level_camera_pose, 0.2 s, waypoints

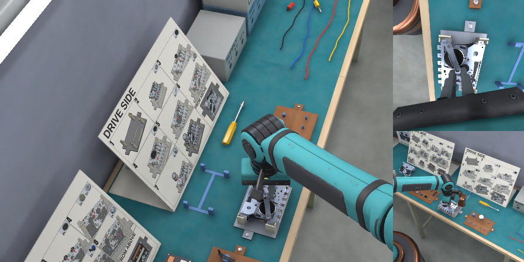R 48 1169 704, 0 100 0, -100 0 7, 12. Camera 2014, -8 79 61, 99 10 0
R512792426500600500400500507012

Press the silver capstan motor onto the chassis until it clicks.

R512788429500600500400500508012
